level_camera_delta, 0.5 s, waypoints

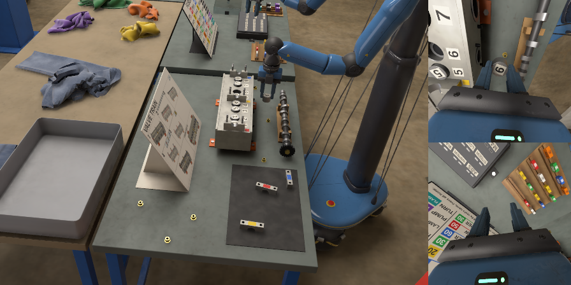R 236 835 2163, -4 100 3, 80 5 -60, 46. L 259 929 1482, 0 100 0, 98 0 -18, 34. Base. Camera 1057, 2 63 78, 100 -4 0

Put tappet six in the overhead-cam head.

R500500499500500500500 L500500499500500500490 B494480497
